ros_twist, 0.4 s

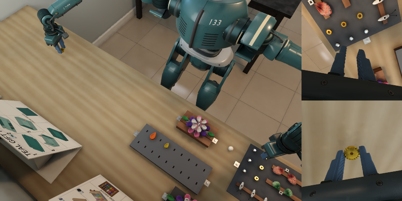R 414 -637 56, 0 0 -100, 93 37 0, 29. L 359 480 154, 1 -1 -100, 78 -63 1, 22. Base. Camera 806 255 962, -40 -29 -87, -59 81 1

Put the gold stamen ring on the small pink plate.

right_twist: {linear: {x: -0.010, y: 0.138, z: 0.150}, angular: {x: 0.00, y: 0.00, z: 0.00}}
right_gripper: {position: 0.026}
left_twist: {linear: {x: 0.000, y: 0.000, z: 0.000}, angular: {x: 0.00, y: 0.00, z: 0.00}}
left_gripper: {position: 0.022}
cmd_vel: {linear: {x: 0.000, y: 0.000}, angular: {z: 0.000}}
